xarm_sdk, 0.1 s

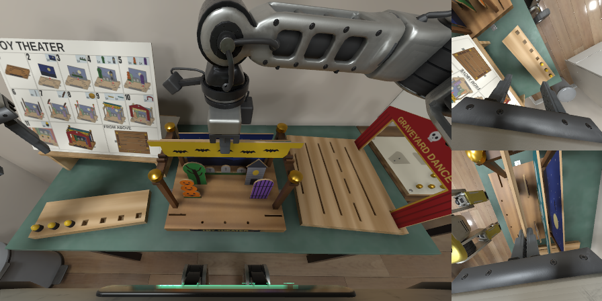R 341 2 254, 0 0 -100, 100 -1 0, 3. L 290 375 284, 0 0 -100, -71 71 0, 60. Base. Head 0 52. Camera 115 0 529, 61 0 -79, 0 -100 0
right.set_servo_cartesian([341.0, 1.7, 253.7, -179.9, -0.1, 89.3])
right.set_gripper_position(25)
left.set_servo_cartesian([290.1, 374.9, 284.1, 179.9, 0.0, -135.0])
left.set_gripper_position(462)
base.move(0.0, 0.0, 0.0)
head.move(0.1, 52.1)

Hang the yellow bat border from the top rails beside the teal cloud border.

right.set_servo_cartesian([341.0, 1.6, 247.6, -179.9, -0.1, 89.3])
right.set_gripper_position(2)
base.move(0.0, 0.1, 0.0)
head.move(0.0, 52.0)
